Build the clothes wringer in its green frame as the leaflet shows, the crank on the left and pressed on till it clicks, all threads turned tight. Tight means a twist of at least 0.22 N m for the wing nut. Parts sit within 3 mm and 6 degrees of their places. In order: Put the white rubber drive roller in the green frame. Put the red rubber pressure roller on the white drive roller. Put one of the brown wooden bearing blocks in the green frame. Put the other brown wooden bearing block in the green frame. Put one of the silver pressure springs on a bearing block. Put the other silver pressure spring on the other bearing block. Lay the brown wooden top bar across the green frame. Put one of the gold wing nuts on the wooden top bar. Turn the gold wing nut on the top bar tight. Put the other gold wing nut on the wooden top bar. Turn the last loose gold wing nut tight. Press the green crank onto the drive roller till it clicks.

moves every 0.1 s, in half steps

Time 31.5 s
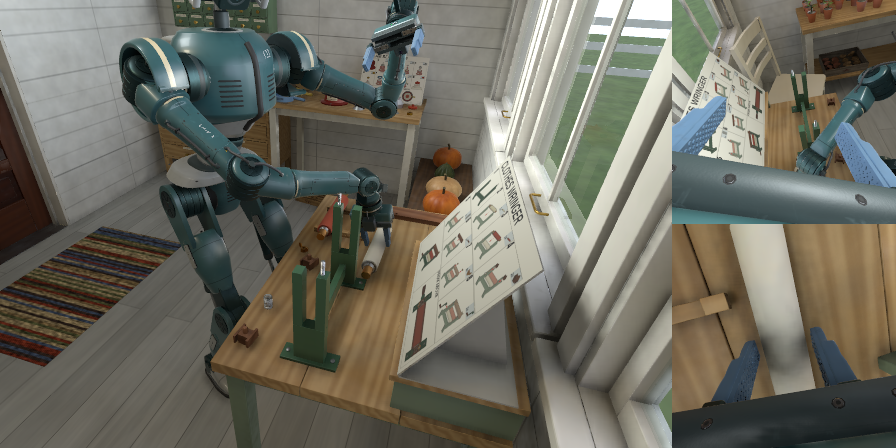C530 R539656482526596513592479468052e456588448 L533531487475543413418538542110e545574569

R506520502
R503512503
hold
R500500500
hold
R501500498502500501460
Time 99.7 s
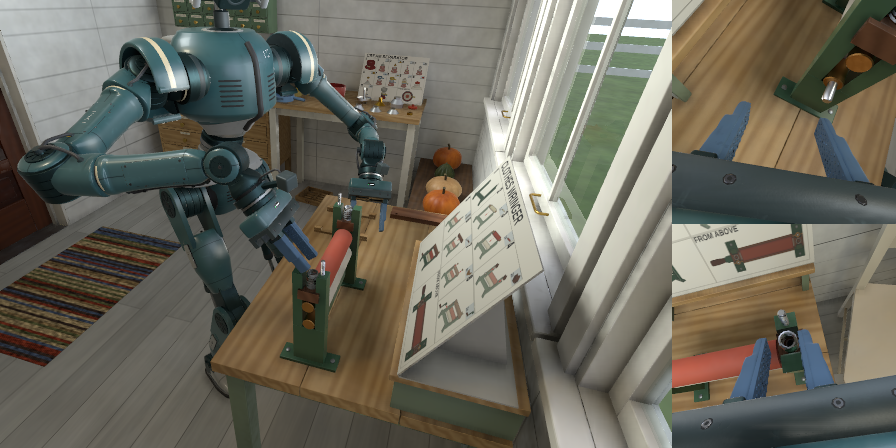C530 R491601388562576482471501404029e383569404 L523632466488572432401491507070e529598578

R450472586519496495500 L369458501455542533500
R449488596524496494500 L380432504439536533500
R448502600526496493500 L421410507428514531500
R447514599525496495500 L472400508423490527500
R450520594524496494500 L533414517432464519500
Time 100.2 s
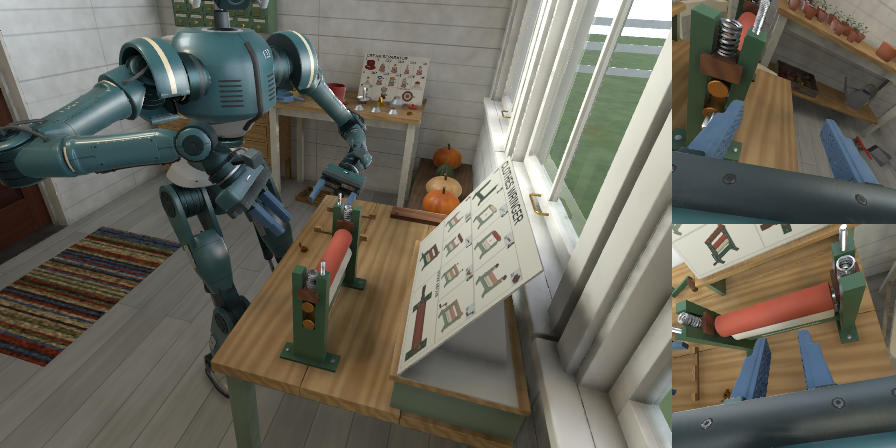C530 R478598412567574499475522406029e367563408 L499613468459521411409478537078e519602591

R457524586522496495500 L580438525444442514500
R468522567518496497500 L616472542463426511500
R479516545513498497500 L635506557481420510500
R488508521 L633534572497422510500
L623552581508426509500
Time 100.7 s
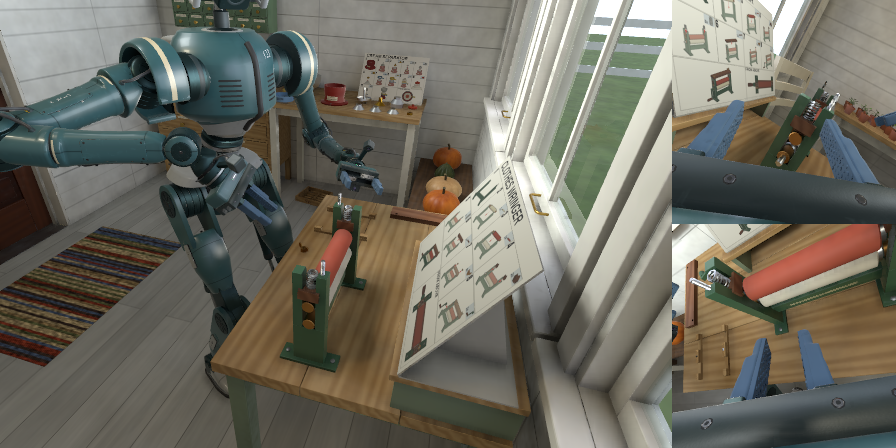C530 R471602427570571510477535409029e359559411 L527608479519493402405475484078e487612601

L608566592517430511500
R502500501 L594574599522434511500
L577580608528440513500
L562582614533446514500
L548582615534450515500
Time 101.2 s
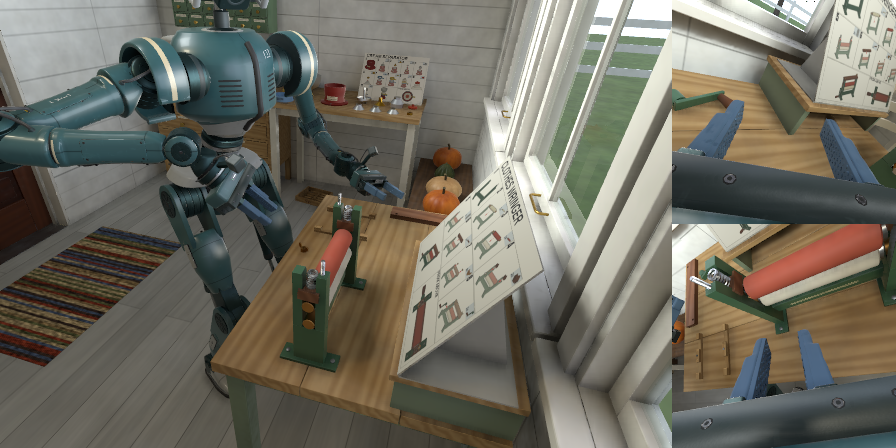C530 R471602427570571510478535409029e359559411 L550627505567516428431477431078e485605613

L536580613534454515500
L521570603531462516500
L509560593528468516500
L502554588527472515500
L499550582524474515500
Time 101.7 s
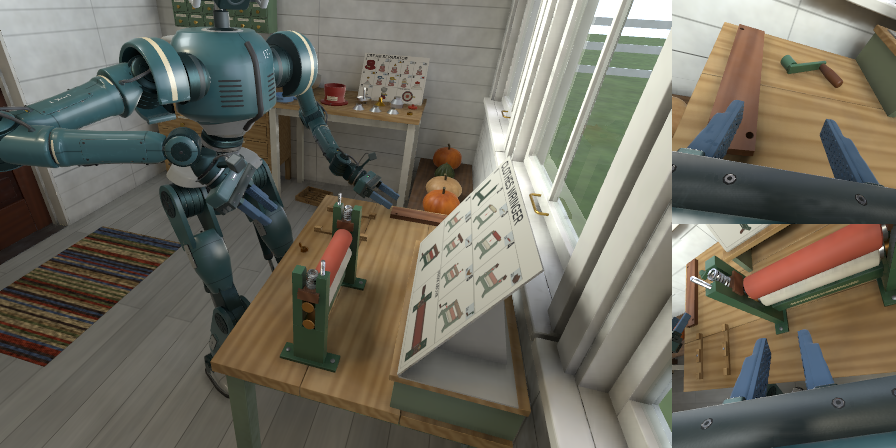C530 R471602427570571510478535409029e359559411 L556644531582541460460492409078e485599619

L499540567521480512500
L500528547515486507500
L501516524507492504500
L499506507
hold
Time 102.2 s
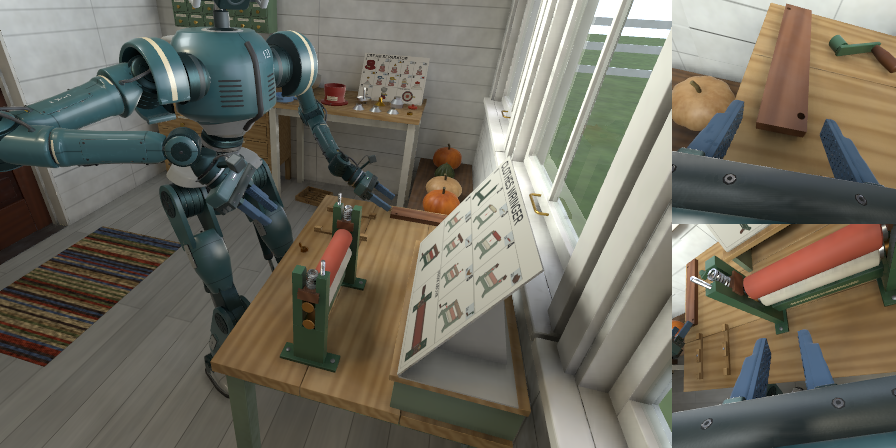C530 R471602427570571510478535409029e359559411 L556651541583550475471500404078e484598621

hold
L512512495
L526524490
L533528488499500502500
L530524489
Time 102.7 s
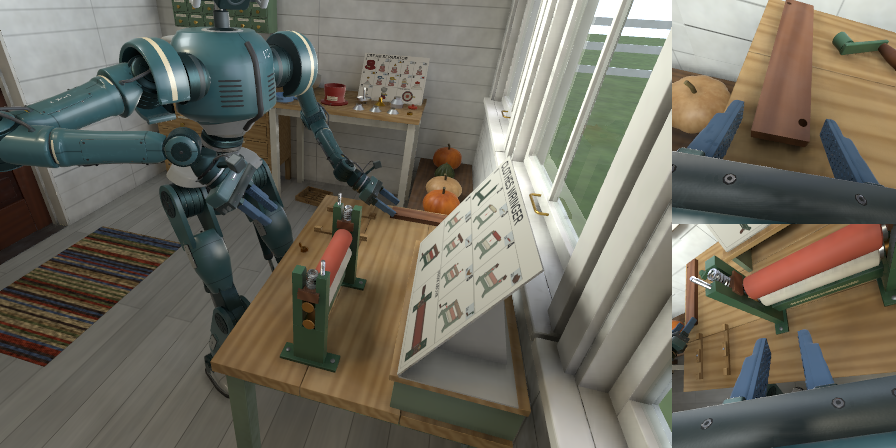C530 R471602427570571510478535409029e359559411 L561655539583550475471500404078e486600617

L525520492
L518516494
L511510496
hold
hold
hold
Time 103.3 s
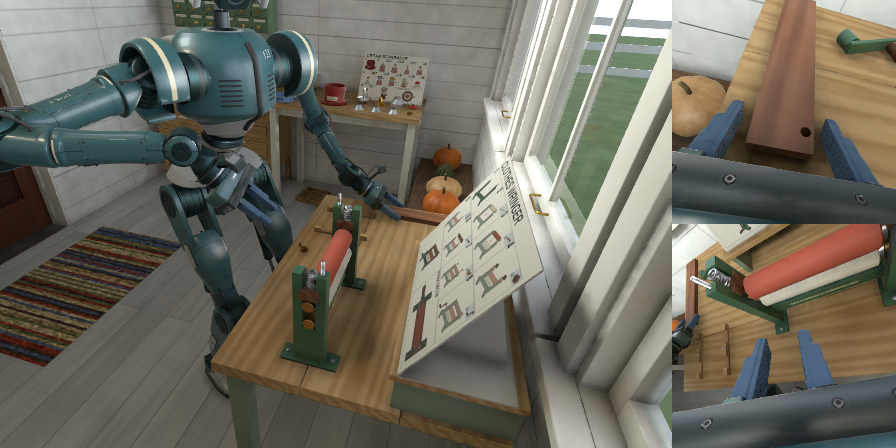C530 R471602427570571510478535409029e359559411 L564658538582550475471500404078e488603614

L500500500500502500460
L500500500500502500460
L500500500500500500460
L500500500500500500460
L500498500500500500460
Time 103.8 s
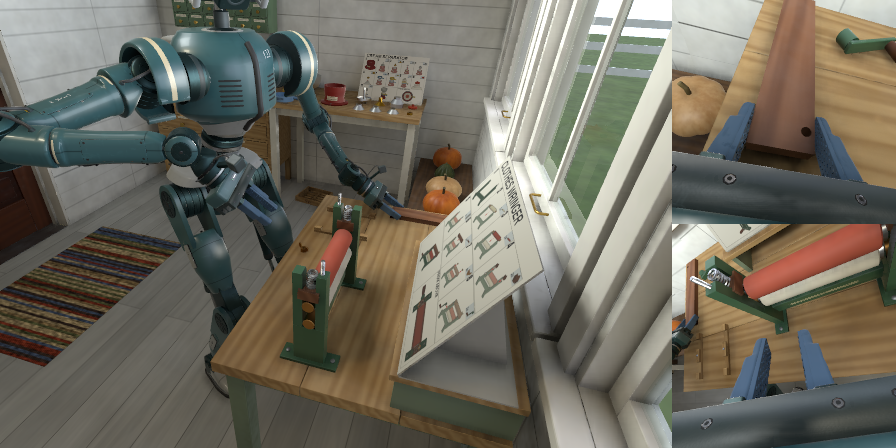C530 R471602427570571510478535409029e359559411 L564658538582551474470500405058e489602615

L500498500500500500490
L500500500500500500490
L500500500500500500490
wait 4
L500486500
L500472500
L499460502
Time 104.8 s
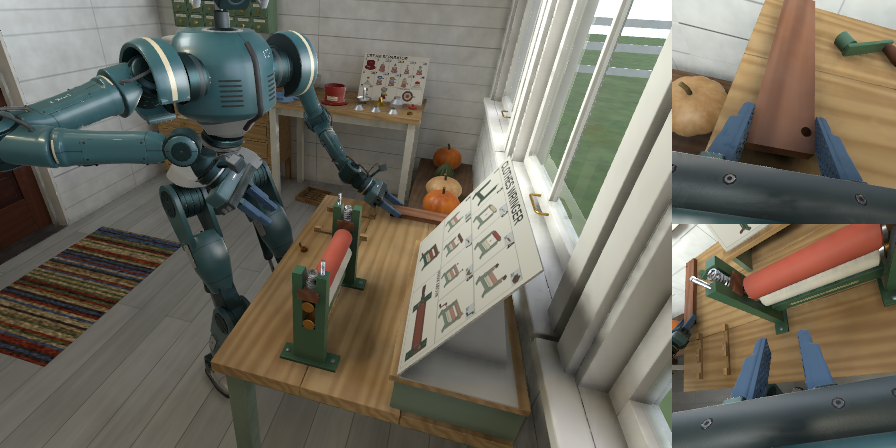C530 R471602427570571510478535409029e359559411 L564656538582552474470500405058e490601616

L493454505
L485452511
L479452516e488474527
L479460516
L483468514
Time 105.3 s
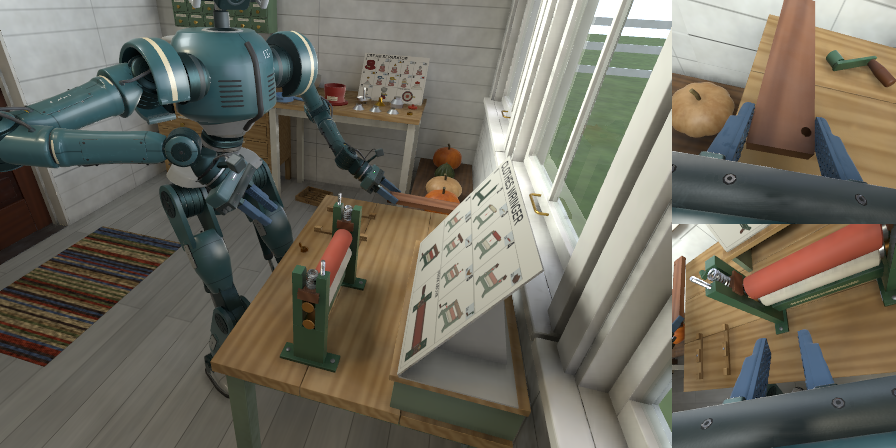C530 R471602427570571510478535409029e359559411 L560644541582552474470500405058e490594622

L492480509
hold
hold
L500500500500500497500
hold
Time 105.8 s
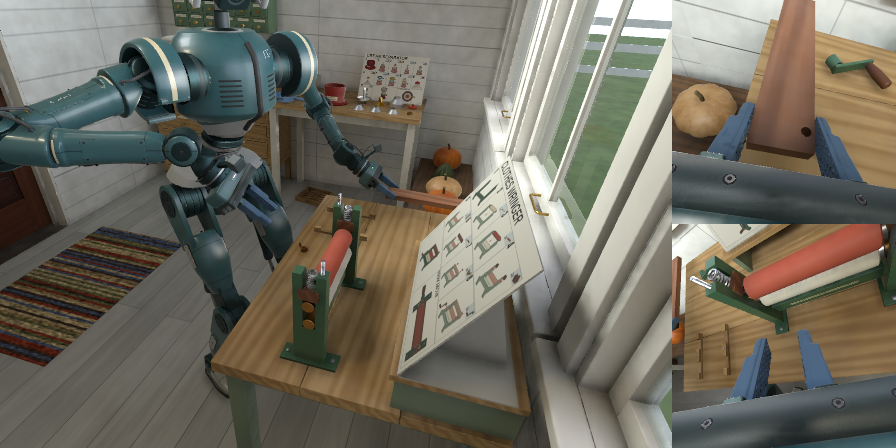C530 R471602427570571510478535409029e359559411 L559642542582551474470500405058e489592624

hold
hold
L500498497e526484503
Le555468506
Le566460505
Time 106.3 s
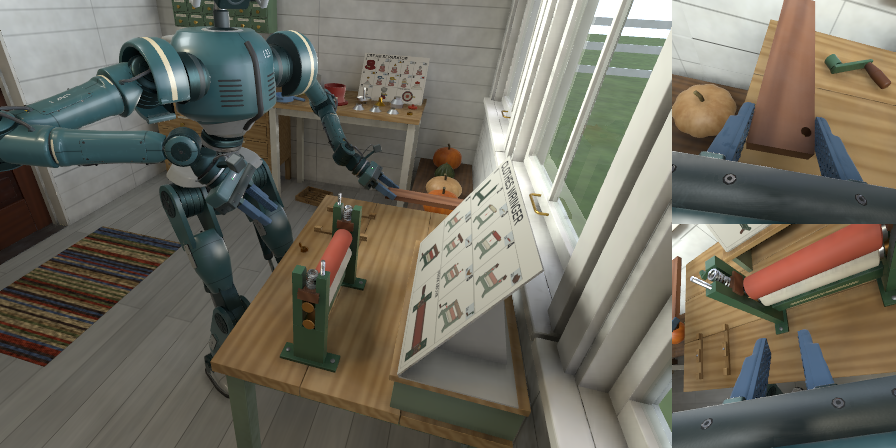C530 R471602427570571510478535409029e359559411 L559642542582551474470500405058e495589624

Le564462501
Le561462496
L501498498e556466492
Le553466489
Le546470489
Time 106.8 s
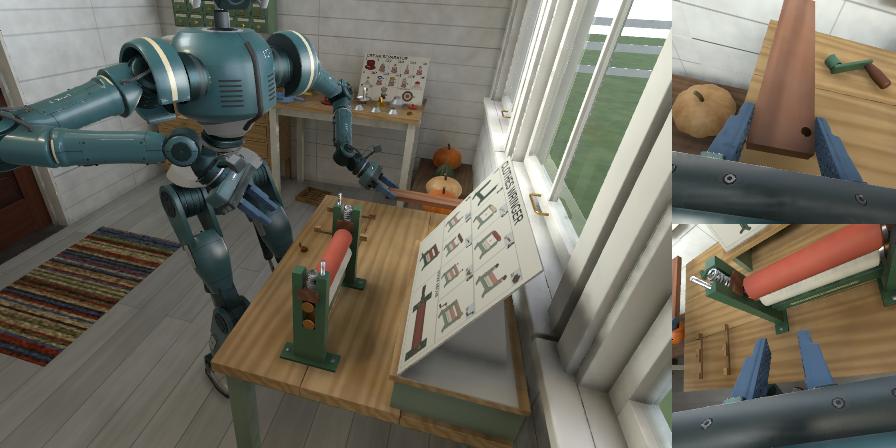C530 R471602427570571510478535409029e359559411 L559642542582551474470500405058e511580623

Le541472488
L500498500e537476487
L499498507497498497500e529478490
L494498526487490500500
L489498551479480503500
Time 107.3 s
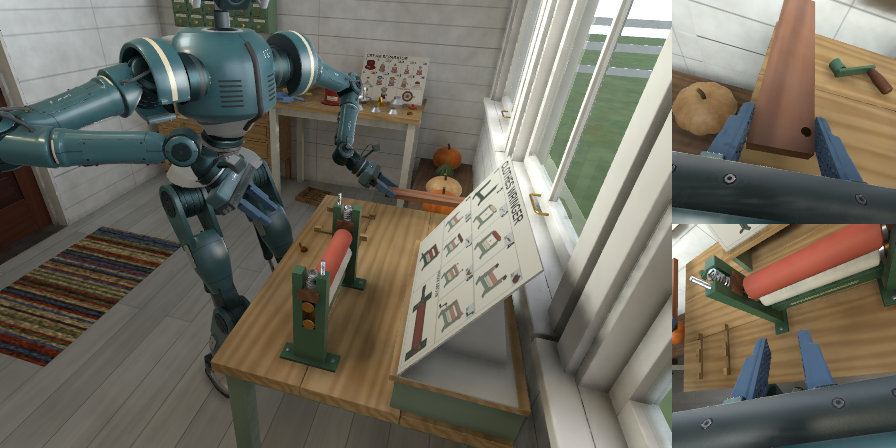C530 R471602427570571510478535409029e359559411 L558642546583550476475494403058e519573620

L483500577471470507500
L479500594464462506500
L475502602461460506500
L474504600460458508500
L473508595460456508500
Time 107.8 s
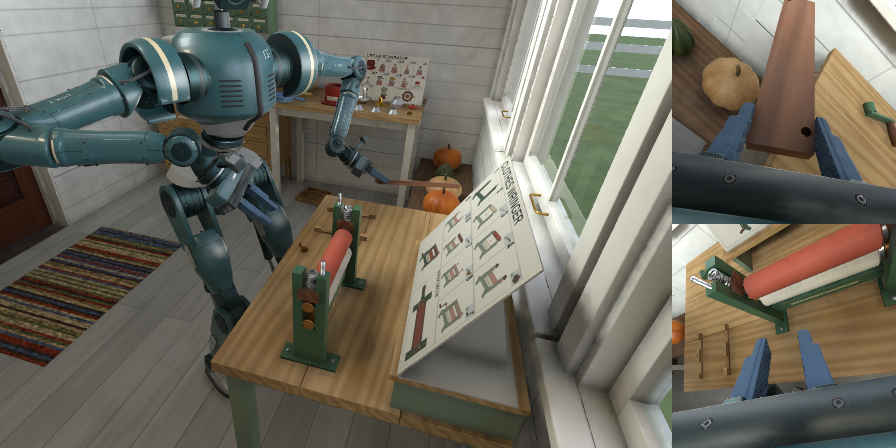C530 R471602427570571510478535409029e359559411 L553643569585552487507465407058e521558623

L470516587458456507500
L466524578455456507500
L464530571454456506500
L464536562455456504500
L461540556456456505500
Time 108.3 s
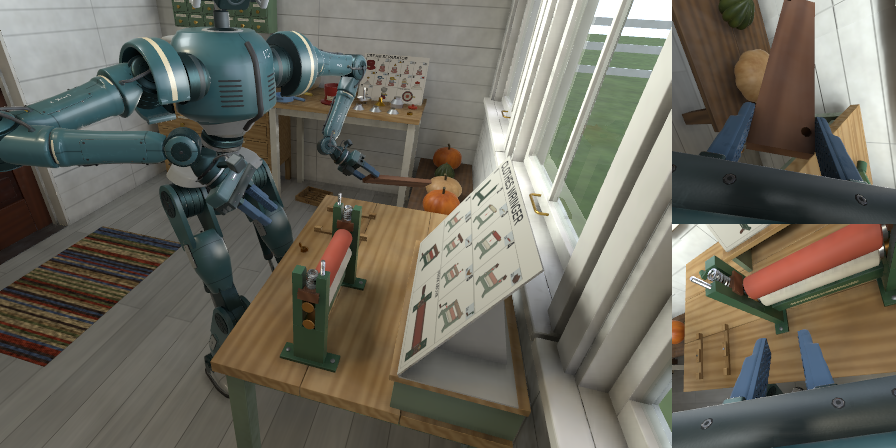C530 R471602427570571510478535409029e359559411 L544650590582557501547433443058e521556624

L461540550455456507500
L460542548454456506500
L460544548455456504500
L460544548456456505500
L460542545456458505500
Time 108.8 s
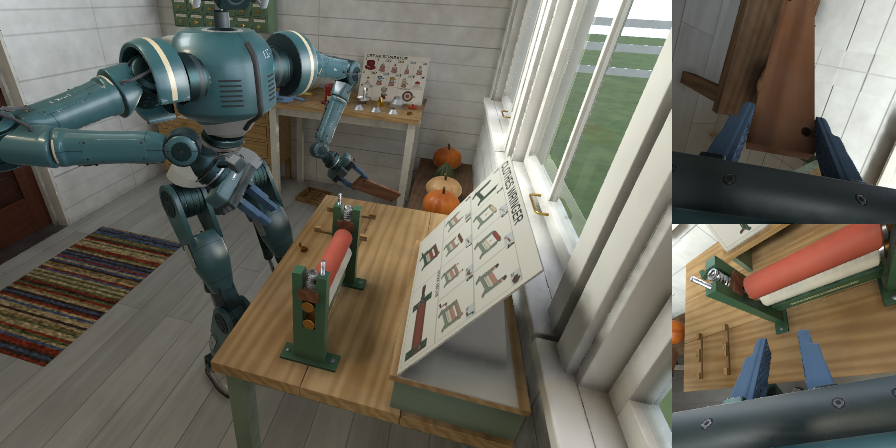C530 R471602427570571510478535409029e359559411 L535661602576564508565424491058e516561627

L458542541456456505500e486518504
L458544535458456504500e482522506
L460544526459454502500e474526510
L458544520461454504500e468528510
L460542511462454502500e465528510
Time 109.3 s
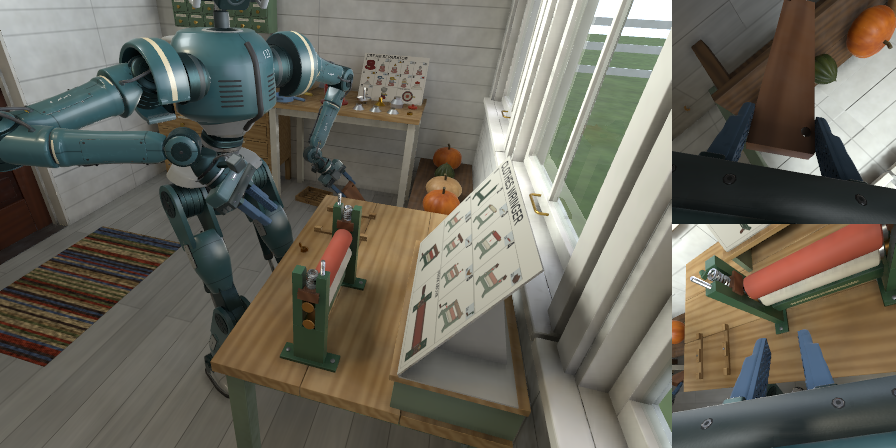C530 R471602427570571510478535409029e359559411 L523674611568573512559437551058e510567629

L459542505465454502500
L457544501466454503500
L458544494466454503500
L458544491467454502500
L458544488467454502500
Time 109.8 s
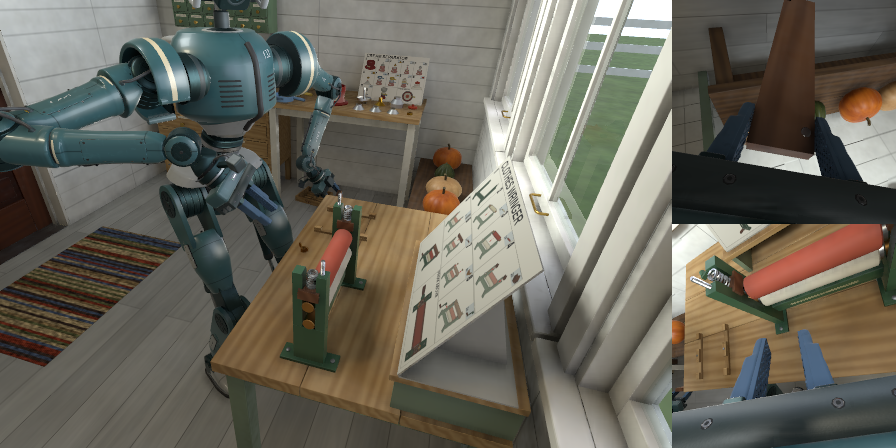C530 R471602427570571510478535409029e359559411 L512686610560579515530461587058e500575630

L457544485467454502500
L459544487467454502500
L457544485467454502500
L457544485467454502500
L460540485469458503500
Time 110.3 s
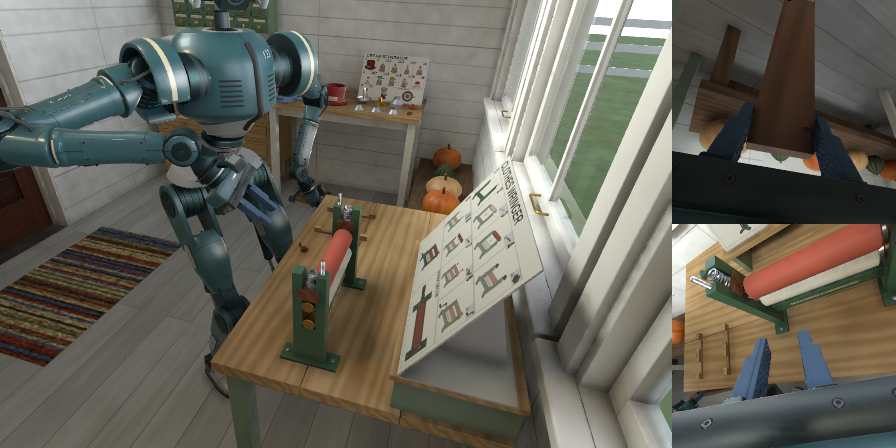C530 R471602427570571510478535409029e359559411 L501698606552585513490491599058e488584630

L469530490477468502500
L480520493486478501500
L491510498493488502500
L498502499
hold
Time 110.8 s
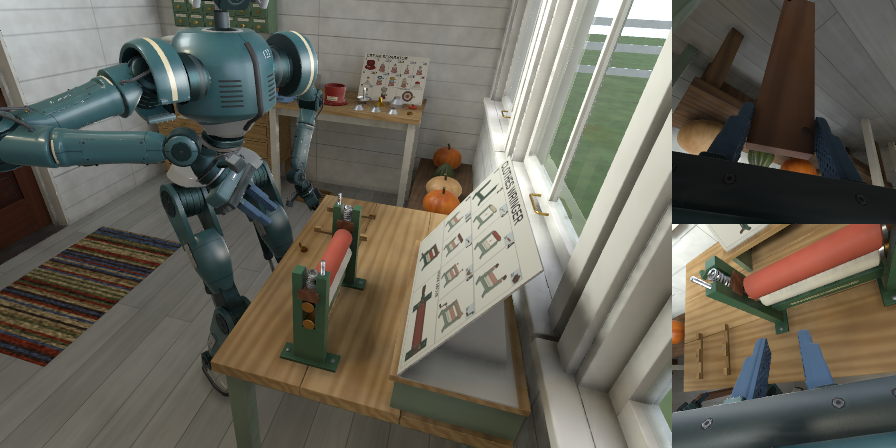C530 R471602427570571510478535409029e359559411 L497702605548587512476500597058e483587629

hold
hold
B500496498
B499490496
B499483493
B499477491
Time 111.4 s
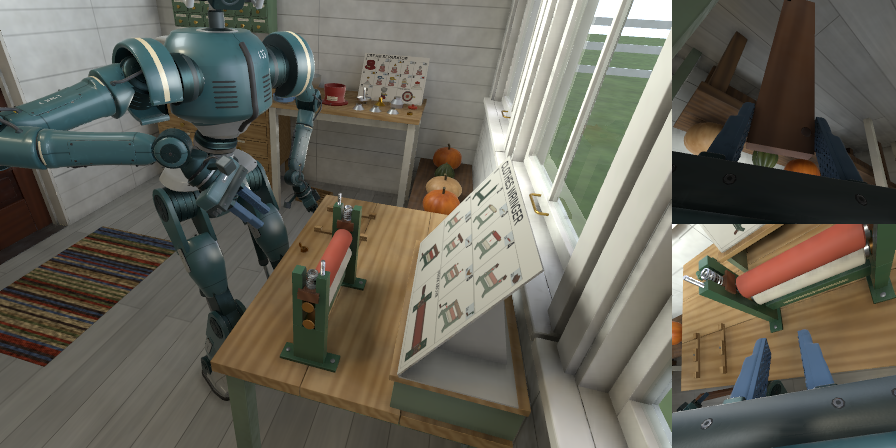C530 R467602424570571509477535409029e355559409 L495702602548587512477500597058e481587626

B499472489
B498468488
B498466486
B498465486
B498464486
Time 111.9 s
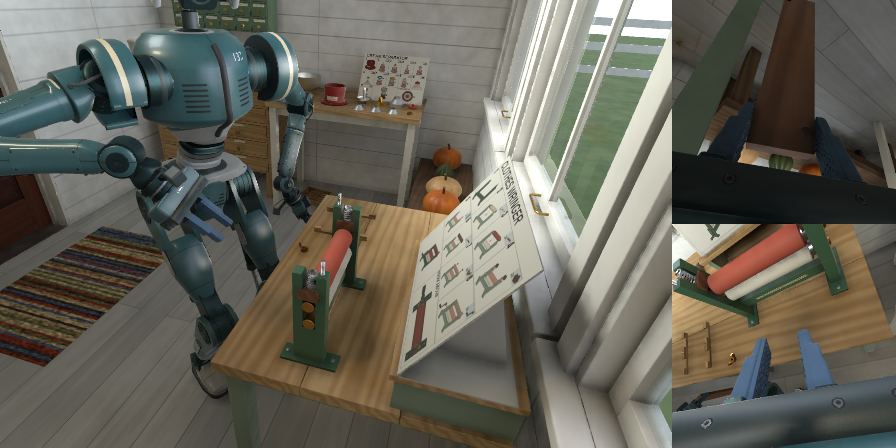C530 R449602409570571506472535411029e338559401 L486702585549587509482499598058e474587611

B498465486
B498467486
B498471488
B498476490
R500500500 B499481492
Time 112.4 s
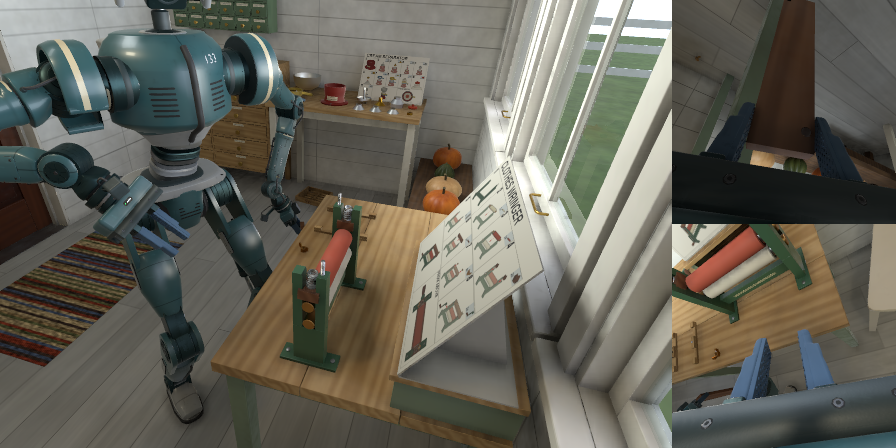C530 R432602397570571503468535412029e320559394 L477702571549587507487499599058e466587597

B500487495
B500493498
hold
hold
hold
